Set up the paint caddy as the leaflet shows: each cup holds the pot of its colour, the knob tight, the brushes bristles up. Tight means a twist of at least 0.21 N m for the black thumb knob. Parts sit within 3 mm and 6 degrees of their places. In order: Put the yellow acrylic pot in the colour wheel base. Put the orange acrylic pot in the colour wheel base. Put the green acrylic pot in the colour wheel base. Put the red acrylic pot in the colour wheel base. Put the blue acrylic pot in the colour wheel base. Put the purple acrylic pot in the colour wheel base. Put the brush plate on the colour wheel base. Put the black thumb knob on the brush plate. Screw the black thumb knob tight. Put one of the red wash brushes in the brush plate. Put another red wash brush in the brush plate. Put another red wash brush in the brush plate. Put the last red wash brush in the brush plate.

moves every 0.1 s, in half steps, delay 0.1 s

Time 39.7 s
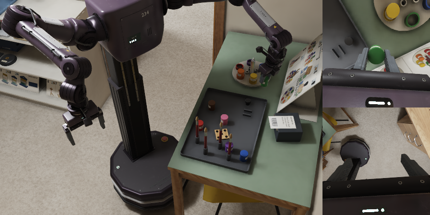C547 R419762463500600500418500443110e370677520 L610836601488598516580500559035e575733636

L528504600502470501500
L524514599502472501500
L517528589502474501500
L510542576504478502500
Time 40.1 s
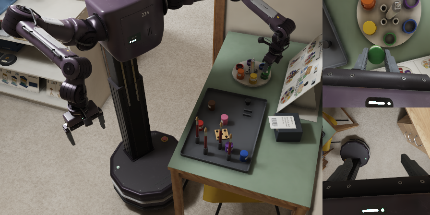C547 R419762463500600500418500443110e370676520 L615837620484598514567500574035e573733646

L506544552504486502500
L502538531502492501500
L498528516
L497518507500498500500
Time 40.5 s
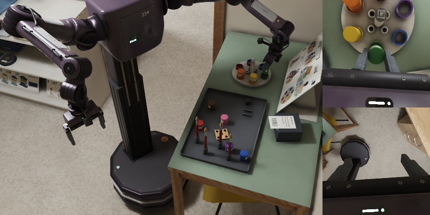C547 R419762463500600500418500443110e370676520 L618847632481597514557500582035e573738644

L497506503
hold
hold
hold
hold
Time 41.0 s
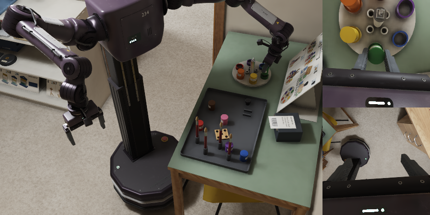C547 R419762463500600500418500443110e370676520 L618850633480597514557500582035e573740643

hold
hold
L496498498
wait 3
L497502501
L497508503
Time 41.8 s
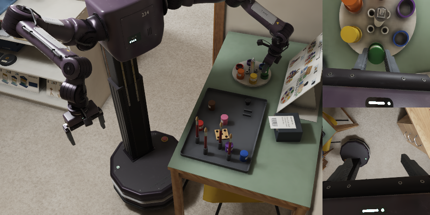C547 R419762463500600500418500443110e370676520 L618850633480597514557500582035e573740643

L497510503e504504484
L497510501
L498510499
L497514501
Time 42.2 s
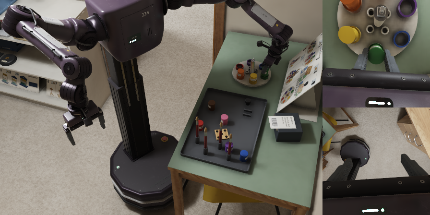C547 R419762463500600500418500443110e370677520 L618852633480597514557500582035e573740641

L496516500
L495512502
L497506501
hold
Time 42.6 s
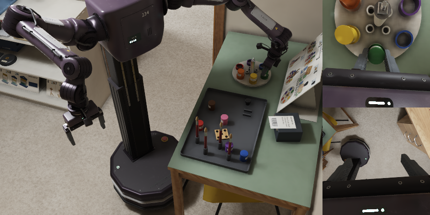C547 R419762463500600500418500443110e370677520 L617856633480597514557500582035e573743639

hold
hold
L497500501500502500512
hold
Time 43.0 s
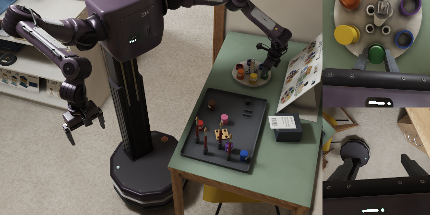C547 R419762463500600500418500443110e370677520 L617856633480597514557500582035e573743638

L497500501500500500500
hold
hold
hold
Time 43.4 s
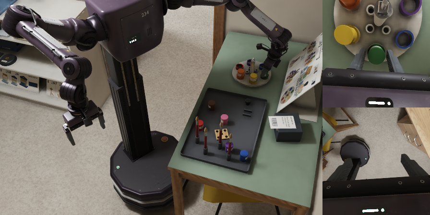C547 R419762463500600500418500443110e370677520 L617856633480597514557500582047e573743638

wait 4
L497496501
hold
hold
hold
L500482500
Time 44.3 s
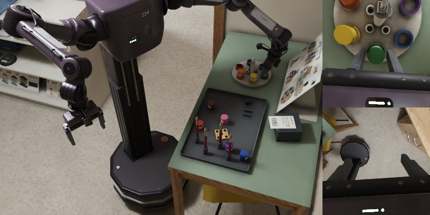C547 R419762463500600500418500443110e370677520 L618856633480597514557500582047e573743638

L503466497
L505452493
L506442490
L499434482500492500500
